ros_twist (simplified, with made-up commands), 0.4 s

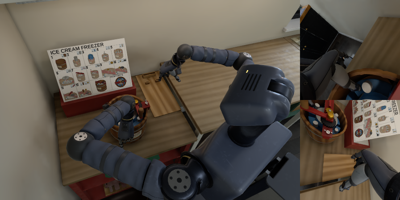R 526 -197 283, -13 -27 -95, 77 57 -27, 68, tips 15 -10 124, 15 102 125, 6 44 74, -10 40 66, -21 39 60. L 449 168 139, 14 -13 -98, 71 -68 20, 69, tips 18 10 123, 15 -104 124, 6 -44 74, -9 -40 66, -21 -39 60. Base. Camera 24 408 1063, 45 -43 -78, -63 -78 6

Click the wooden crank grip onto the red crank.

right_twist: {linear: {x: 0.000, y: 0.000, z: 0.000}, angular: {x: 0.00, y: 0.00, z: 0.00}}
right_gripper: {position: 0.068}
right_thumb: {thumb_x: 0.000, thumb_y: 0.000, thumb_z: 0.000}
right_index: {index_x: 0.000, index_y: 0.000, index_z: 0.000}
right_middle: {middle_x: 0.000, middle_y: 0.000, middle_z: 0.000}
right_ring: {ring_x: 0.000, ring_y: 0.000, ring_z: 0.000}
right_little: {little_x: 0.000, little_y: 0.000, little_z: 0.000}
left_twist: {linear: {x: -0.001, y: -0.005, z: 0.023}, angular: {x: 0.00, y: 0.00, z: 0.00}}
left_gripper: {position: 0.066}
left_thumb: {thumb_x: -0.005, thumb_y: 0.003, thumb_z: 0.000}
left_index: {index_x: 0.000, index_y: 0.000, index_z: 0.000}
left_middle: {middle_x: 0.000, middle_y: 0.000, middle_z: 0.000}
left_ring: {ring_x: 0.000, ring_y: 0.000, ring_z: 0.000}
left_little: {little_x: 0.000, little_y: 0.000, little_z: 0.000}
cmd_vel: {linear: {x: 0.000, y: 0.000}, angular: {z: 0.000}}
